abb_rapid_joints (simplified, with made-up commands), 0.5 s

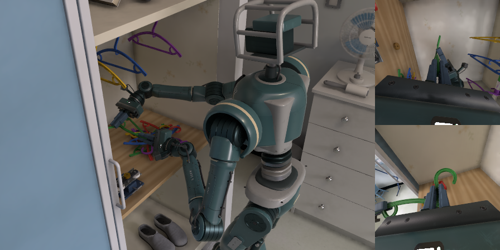R joints 63 -13 -37 35 89 -61 -68, 591 198 245, 4 93 -37, 100 -6 -6, 8. L joints -9 31 -29 135 -50 -52 -45, 447 199 241, 100 7 -2, 4 -33 94, 6. Torso joints 459. Base. Camera -388 1065 1084, 48 -68 -55, -82 -57 -1
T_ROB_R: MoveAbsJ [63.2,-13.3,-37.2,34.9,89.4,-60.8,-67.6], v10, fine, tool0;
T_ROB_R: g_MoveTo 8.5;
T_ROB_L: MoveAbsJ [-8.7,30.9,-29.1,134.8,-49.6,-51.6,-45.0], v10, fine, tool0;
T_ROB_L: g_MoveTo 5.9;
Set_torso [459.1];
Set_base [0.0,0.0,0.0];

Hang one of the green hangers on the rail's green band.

T_ROB_R: g_MoveTo 20.5;
T_ROB_L: g_MoveTo 0.3;
Set_base [0.0,0.1,0.0];
